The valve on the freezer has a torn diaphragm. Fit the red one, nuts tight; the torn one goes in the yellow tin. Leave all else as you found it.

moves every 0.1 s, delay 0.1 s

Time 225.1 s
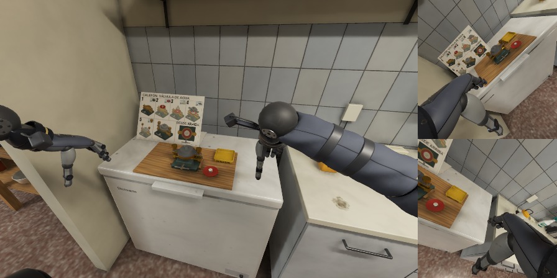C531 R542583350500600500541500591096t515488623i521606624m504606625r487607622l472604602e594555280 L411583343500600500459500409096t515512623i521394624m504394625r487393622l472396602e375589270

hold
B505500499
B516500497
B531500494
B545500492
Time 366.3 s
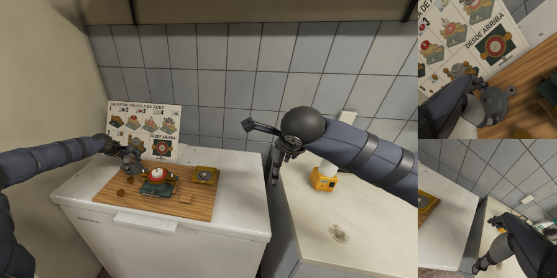C531 R551584344500600500541500591096t515488623i521606624m504606625r487607622l472604602e603556273 L410630403500600500482500402055t515491624i524421625m507420625r490460562l479461556e386558306

L501488499t500483499r500499497l500500498
L501488500
L500492500r500499497l500500498
hold
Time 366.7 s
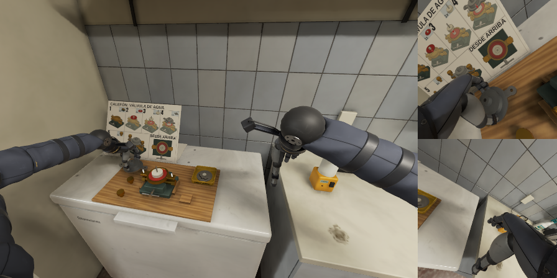C531 R551584344500600500541500591096t515488623i521606624m504606625r487607622l472604602e603556274 L410626403500600501482501402055t515491624i524421625m507420625r490459559l479460553e385558305

L500499500499500501500
Lr500499499l500499499
L501499500500500500500
L501498499
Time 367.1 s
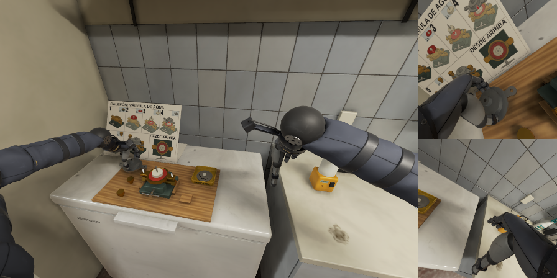C531 R551584344500600500541500591096t515488623i521606624m504606625r487607622l472604602e603556274 L410625403499600500482500402055t515491624i524421625m507420625r490459557l479460552e385558305

L501492498t501483498r499498499l500499499
L503484498
L509474494
L516467488
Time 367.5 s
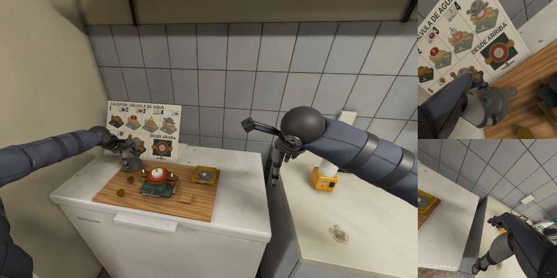C531 R551584344500600500541500591096t515488623i521606624m504606625r487607622l472604602e603556273 L411622403500600500482500402055t515491624i524421625m507420625r490457556l478458551e384557304

L524465482
L531467478500500499500
L535472475
L537477474
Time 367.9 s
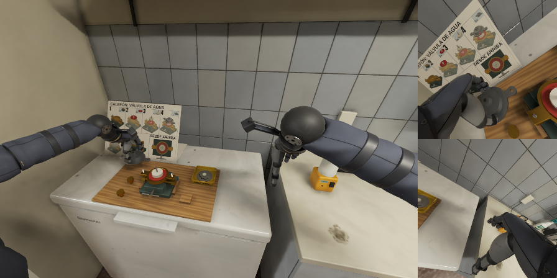C531 R551584344500600500541500591096t515488623i521606624m504606625r487607622l472604602e603556274 L420608396500600501482501402055t515491624i524421625m507420625r490457556l478458551e381557299

L539483473
L540487472499499500500
L538493473
L534498476
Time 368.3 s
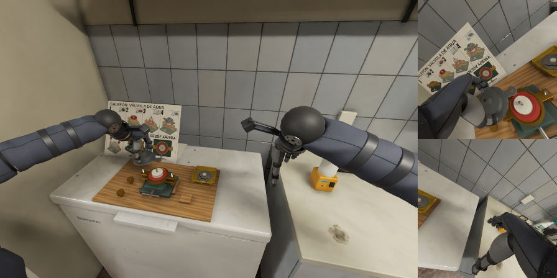C531 R551584344500600500541500591096t515488623i521606624m504606625r487607622l472604602e603556274 L437600384500600500483501401055t515491624i524421625m507420625r490457556l478458551e380556298

Re500500499 L525503483500500500500e503495504
L516504489
L508503495
Lt502483499
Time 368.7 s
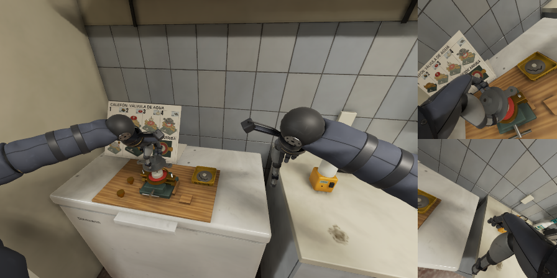C531 R551584344500600500541500591096t515488623i521606624m504606625r487607622l472604602e603556274 L448601376500600501484501401055t515491624i524421625m507420625r490457556l478458551e381556300

hold
hold
L500504500
L500510500499501500500
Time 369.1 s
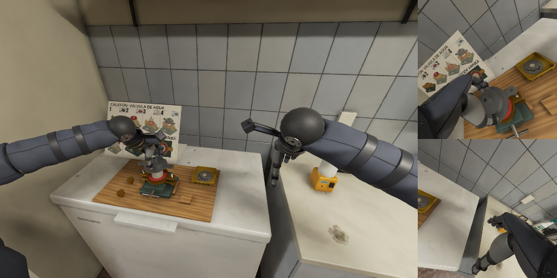C531 R551584344500600500541500591096t515488623i521606624m504606625r487607622l472604602e603556274 L448602376500600500484500401055t516491624i524421625m507421625r490457556l478458551e381555300

L499513500
L500512500
L500511499
L500510499
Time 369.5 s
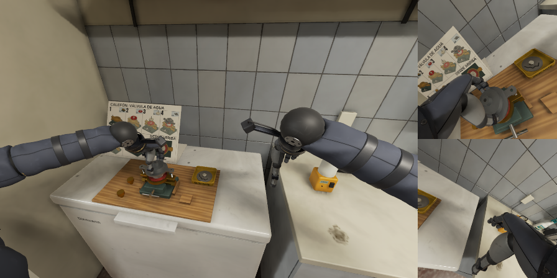C531 R551584344500600500541500591096t515488623i521606624m504606625r487607622l472604602e603556273 L448607376500600499483499402055t516491624i524421625m507421625r490457556l478458551e382556300

L500509499
L500508500
L500507500
L500506500
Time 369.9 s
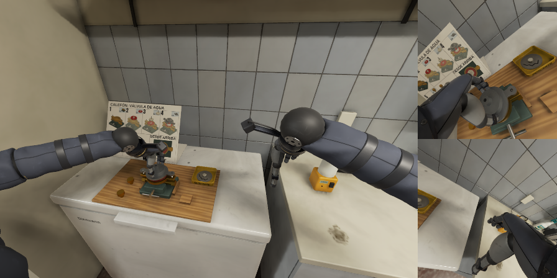C531 R551584344500600500541500591096t515488623i521606624m504606625r487607622l472604602e603556274 L448611376500600499483499402055t516491624i524421625m507421625r490457556l478458551e382557300

L500505500
L500504500
L500503500
L501502499
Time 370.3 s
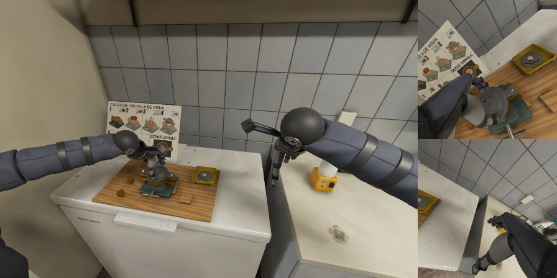C531 R551584344500600500541500591096t515488623i521606624m504606625r487607622l472604602e603556274 L448614376500600499483499402055t516491624i524421625m507421625r490457556l478458551e382557300

hold
hold
L500500500
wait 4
L499500500
hold
Lt500482499m499508499
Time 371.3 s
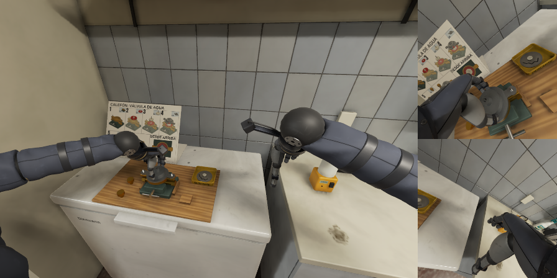C531 R551584344500600500541500591096t515488623i521606624m504606625r487607622l472604602e603556274 L448614376500600500483500402055t516491624i524421625m507421625r490457556l478458551e382557300

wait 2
Lt500491499i500504499m500504499
Lt501500500i501500500m501500500
L500499499t500502500i500499500m501499500
L500497499t500503500i500497500m500497500
L500491500t500503500i499496500m500496500
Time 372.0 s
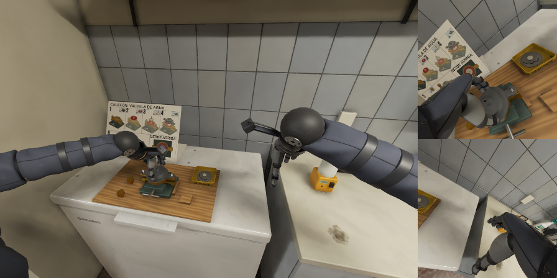C531 R551584344500600500541500591096t515488623i521606624m504606625r487607622l472604602e603556274 L448614376500600499483500402059t516493625i524420625m507419625r490457556l478458551e382557300

L499485500t500507500i500490500m500490500r500501502l500501501
L494485501t500504500r501504504l501502505
L486490502t500501500r500501505l500501504
L473499504r500501503l501501506
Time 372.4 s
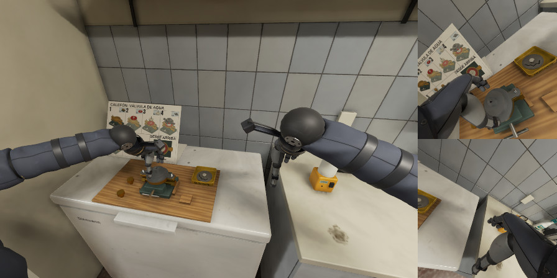C531 R551584344500600500541500591096t515488623i521606624m504606625r487607622l472604602e603556274 L446609376500600499483500402073t515499625i524410625m507410625r490459558l478460553e381557299

L461507505r500499505
L454515506500501500500l501501504e488511478
L453520507e490511480
L456523506r500500502e493509484
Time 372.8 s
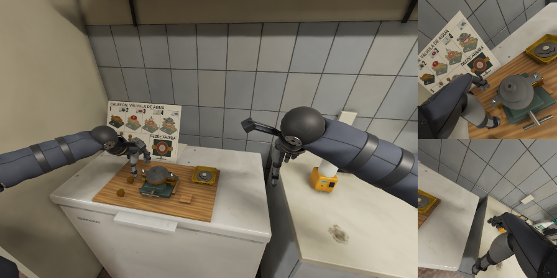C531 R551583344500600500541500591096t515488623i521606624m504606625r487607622l472604602e603556274 L429612379500600499482499402073t515497625i524409625m507409625r490459564l479461559e377559292

L463523505501501501500e496505488
L475520503r500501501e498503493
L486515502500500500500r500501501e500501498
L494508501e501501500
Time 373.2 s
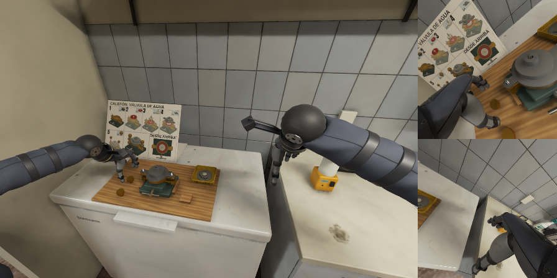C531 R551583344500600500541500591096t515488623i521606624m504606625r487607622l472604602e603556274 L416621381500600500481500402073t515497625i524409625m507409625r490459565l479461559e374561287

hold
hold
hold
L500503500t500496500i500504500m500504500
L501506500501500500500i500505500m500505500
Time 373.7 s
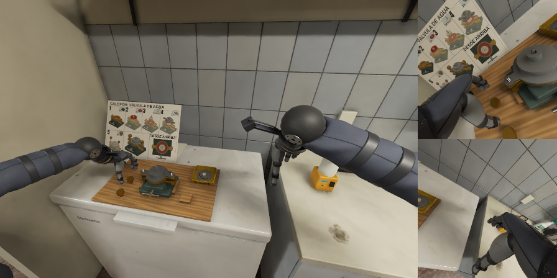C531 R551583344500600500541500591096t515488623i521606624m504606625r487607622l472604602e603556274 L415622381500600500481500402073t515497625i524409625m507409625r490460566l479461559e374562286

L501507500t500496500i500505500m500505500
L501506500t499496500i500505500m500505500
L501505500t499496500i500505500m500505500
L500505500t500496500i500505500m500505500
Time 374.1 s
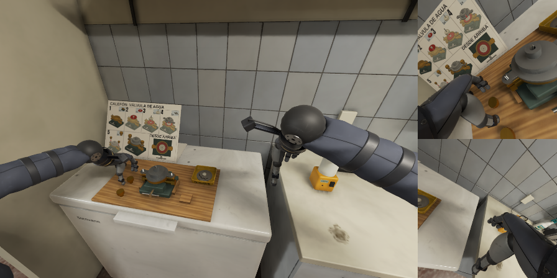C531 R551583344500600500541500591096t515488623i521606624m504606625r487607622l472604602e603556274 L415625381500600500481500402063t515493625i524415625m507415625r490460566l479461559e374562287

L500505500t500496500i500505500m500505500
L500505500t500496500i500505500m500505500
L501504499t500496500i500505500m500505500
L501504499t500496500i500505500m500505500
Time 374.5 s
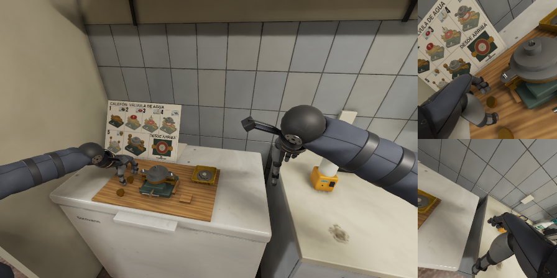C531 R551583344500600500541500591096t515488623i521606624m504606625r487607622l472604602e603556274 L415627381500600500481500402052t515488625i524422625m507421625r490460566l479461559e375561287

L500503500t500496500i500505500m500505500
L500503500t500496500i500505500m500505500
L500503500t500496500i500505500m500505500
Lt500495500i500505500m500505500
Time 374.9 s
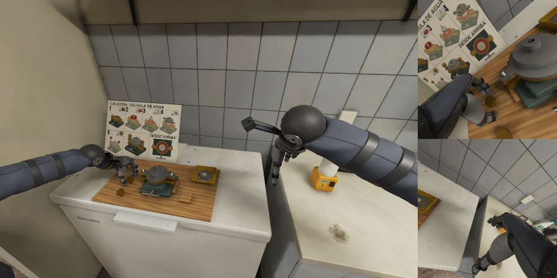C531 R551583344500600500541500591096t515488623i521606624m504606625r487607622l472604602e603556274 L415629381500600500481500402041t515484625i524428625m507427625r490460566l479461559e375561288

L500501500t500495500i500505500m500505500
Lt500495500i500505500m500505500
Lt500495500i500505500m500505500
Lt500495500i500505500m500506500
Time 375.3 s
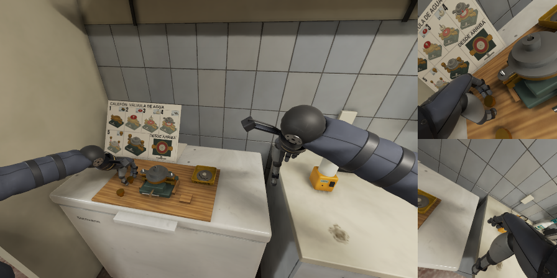C531 R551583344500600500541500591096t515488623i521606624m504606625r487607622l472604602e603556274 L415629381500600500481500402029t515478625i524434625m507434625r490460566l479461559e375561288

Lt500495500i500506500m500506500
Lt500499500i500506500m500506500
Lt500494499i499502499m500502499
Lt501487497i499503498m499504497r500500498l500500498
